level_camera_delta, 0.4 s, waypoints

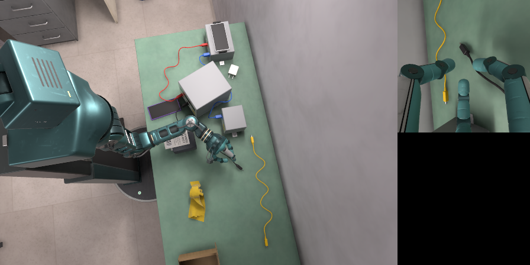R 140 1185 121, 60 67 -44, -53 74 41, 31, tips 0 -24 153, 21 12 152, -21 12 153. Base. Camera 1253, 0 98 19, 100 0 0

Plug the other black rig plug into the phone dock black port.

R521516485500511502499i500500500m500500500 B500500500
